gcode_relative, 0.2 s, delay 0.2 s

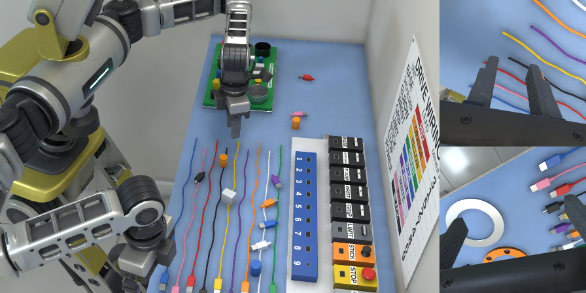R 380 -315 982, 0 0 -100, 0 100 0, 110. L 355 173 924, -1 1 -100, 57 -82 -1, 33. Base. Camera 680 -759 1800, -26 68 -69, 93 36 0

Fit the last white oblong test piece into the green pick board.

T2 G91 G1 X15.4 Y-48.7 Z-1.2 A-0.1 B0.1 C-12.9 S32.9
